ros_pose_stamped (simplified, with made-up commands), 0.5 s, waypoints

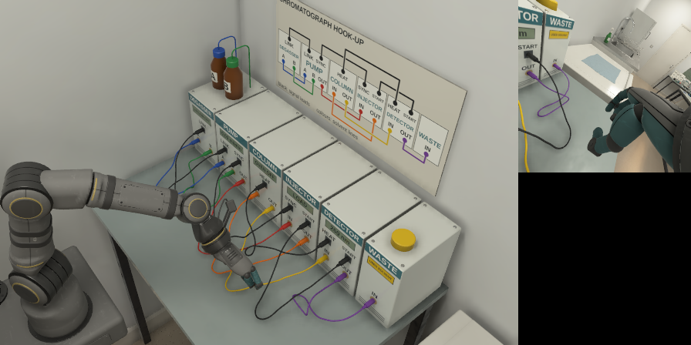R 422 -270 176, 24 -2 -97, 2 -100 3, 21, tips 14 16 91, 14 63 92, 5 36 62. Base. Camera 20 -854 1163, 44 59 -68, 79 -61 -1
pose: {position: {x: 0.4221, y: -0.2701, z: 0.1763}, orientation: {x: 0.992, y: 0.010, z: 0.121, w: 0.013}}
gripper: {position: 0.0215}
thumb: {thumb_x: 0.0139, thumb_y: 0.0159, thumb_z: 0.0905}
index: {index_x: 0.0135, index_y: 0.0634, index_z: 0.0917}
middle: {middle_x: 0.0047, middle_y: 0.0365, middle_z: 0.0622}
base: {forward: 0.0000, left: 0.0000, turn_left: 0.000}

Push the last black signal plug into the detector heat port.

pose: {position: {x: 0.4046, y: -0.2699, z: 0.1810}, orientation: {x: 0.992, y: 0.003, z: 0.128, w: 0.001}}
gripper: {position: 0.0218}
thumb: {thumb_x: 0.0138, thumb_y: 0.0157, thumb_z: 0.0905}
middle: {middle_x: 0.0047, middle_y: 0.0365, middle_z: 0.0623}
base: {forward: 0.0000, left: 0.0001, turn_left: 0.000}
